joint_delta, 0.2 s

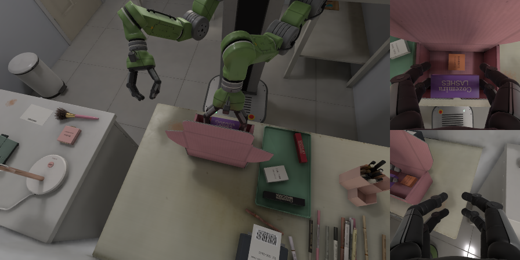R joints 34 -24 60 93 74 -114 89, 527 -320 154, 72 23 -66, 31 -95 0, 26, tips 18 -21 147, 18 21 146, -18 21 146, -18 -21 146. L joints -29 4 57 61 31 -122 154, 589 -32 113, 44 -3 -90, -5 -100 0, 93, tips 18 55 147, 18 -54 147, -18 -55 146, -18 56 146. Torso joints 589. Base. Camera 888 -16 691, -43 -17 -89, -22 97 -8

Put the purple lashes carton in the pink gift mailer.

R500500500500500500500501t500500499i500500500m500500500r500500500 L487503475495474538495501t500500500i500500500m500509500r500489501 B500500500
